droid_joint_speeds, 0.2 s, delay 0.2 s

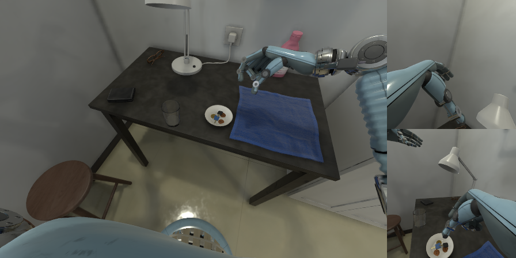R joints 47 46 -9 97 99 -71 -2, 554 -68 198, -34 47 -81, 65 74 16, 20, tips 17 52 128, 16 109 127, 7 69 82, -10 63 71, -21 60 64. L joints 20 91 28 143 35 -84 121, 513 317 454, 80 -35 -48, -55 -74 -38, 108, tips 16 -23 126, 25 -155 127, 7 -155 127, -11 -156 122, -28 -156 103. Torso joints 283. Camera 155 15 478, 57 12 -82, 20 -98 0

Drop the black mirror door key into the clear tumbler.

[0.47, -0.39, -0.46, -0.92, -0.08, -0.38, -0.79, 0.98, 0.003, 0.028, 0.008, 0.000, 0.000, 0.000, 0.000, 0.000, 0.000, 0.000, 0.000, 0.000, 0.000, 0.000, 0.000, 0.00, 0.00, 0.00, 0.00, 0.00, 0.00, 0.00, 0.00, 0.000, 0.000, 0.000, 0.000, 0.000, 0.000, 0.000, 0.000, 0.000, 0.000, 0.000, 0.000, 0.000, 0.000, 0.000, 0.000]
